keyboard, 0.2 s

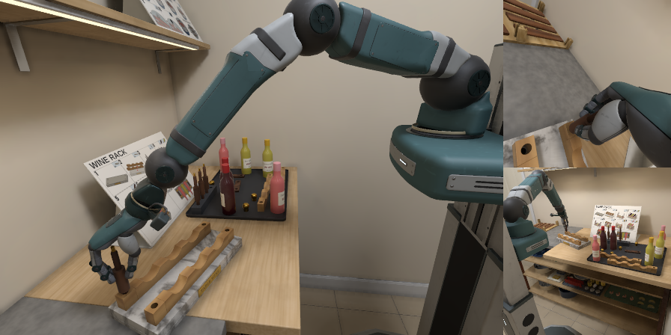R -275 353 395, -2 100 -2, -98 -2 -18, 15, tips 15 32 124, 21 62 125, 4 62 124. Base. Camera 462, -1 34 94, 100 4 0

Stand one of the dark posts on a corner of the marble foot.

> f5 w1 x15
